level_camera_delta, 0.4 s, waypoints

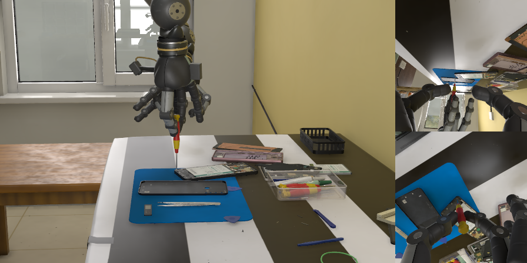R -43 252 1147, 4 100 9, 34 -10 93, 5, tips 0 -13 144, 23 78 145, 0 11 146, -23 78 145. L -35 266 1324, 4 70 -71, 100 0 6, 29, tips 0 25 129, 23 -102 129, 0 -22 131, -23 -103 129. Base. Camera 1051, 0 22 97, 100 0 0

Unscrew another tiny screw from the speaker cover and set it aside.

R501503501499393501495t500517492i500500499m500469482r500500500 L500500500500500500501t500501500i500500500m500500500r500501501
